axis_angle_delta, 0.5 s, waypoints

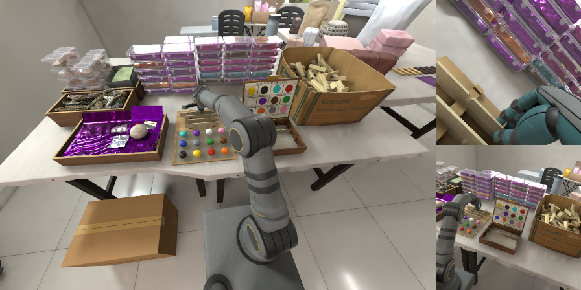R 646 151 32, 12 0 -99, 99 -4 12, 1, tips 12 32 105, 21 45 106, 5 46 105. Base. Camera 15 149 525, 62 -9 -78, -14 -99 0

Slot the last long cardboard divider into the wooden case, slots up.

position: -0.2 -0.1 2.5; gripper: 0.0; thumb: 0.6 4.0 -2.7; index: -0.5 -1.9 -1.1; middle: -0.2 -1.9 -1.3
